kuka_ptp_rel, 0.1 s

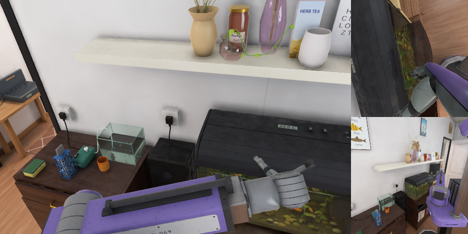R joints 114 100 20 42 -95 75, 6 -534 351, 95 -21 -22, -27 -24 -93, 93, tips 15 -10 122, 21 103 119, 4 105 123, -13 105 119, -28 102 98. Torso joints 687. Camera -392 -76 980, 74 -34 -58, -45 -89 -6

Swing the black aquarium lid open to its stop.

PTP_REL {A1 -0.22, A2 -1.31, A3 3.5, A4 0.10, A5 1.95, A6 3.25}
